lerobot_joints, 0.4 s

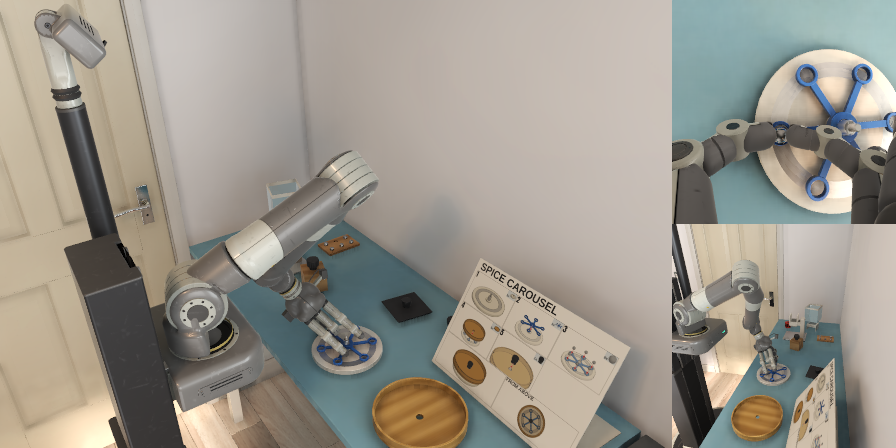R joints 16 58 51 144 78 -81 66, 443 140 37, 53 -13 -84, 1 -99 16, 8, tips 0 -19 158, 30 111 168, 0 12 160, -30 101 173. Torso joints 847. Camera -187 -1024 1073, 44 76 -47, 85 -52 -5
{"j1.pos": 15.8, "j2.pos": 57.8, "j3.pos": 50.7, "j4.pos": 143.9, "j5.pos": 78.4, "j6.pos": -80.7, "j7.pos": 65.5, "grip.pos": 5, "thumb_x.pos": 0.0, "thumb_y.pos": -19.2, "thumb_z.pos": 158.1, "index_x.pos": 30.3, "index_y.pos": 110.8, "index_z.pos": 168.4, "middle_x.pos": 0.0, "middle_y.pos": 12.1, "middle_z.pos": 160.2, "ring_x.pos": -30.3, "ring_y.pos": 100.9, "ring_z.pos": 173.3, "t1.pos": 846.8}

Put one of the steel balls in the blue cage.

{"j1.pos": 15.6, "j2.pos": 58.3, "j3.pos": 50.1, "j4.pos": 143.9, "j5.pos": 77.7, "j6.pos": -80.9, "j7.pos": 66.0, "grip.pos": 5, "thumb_x.pos": 0.0, "thumb_y.pos": -20.2, "thumb_z.pos": 158.1, "index_x.pos": 30.3, "index_y.pos": 111.3, "index_z.pos": 168.3, "middle_x.pos": 0.0, "middle_y.pos": 13.0, "middle_z.pos": 160.3, "ring_x.pos": -30.3, "ring_y.pos": 100.6, "ring_z.pos": 173.5, "t1.pos": 846.7}
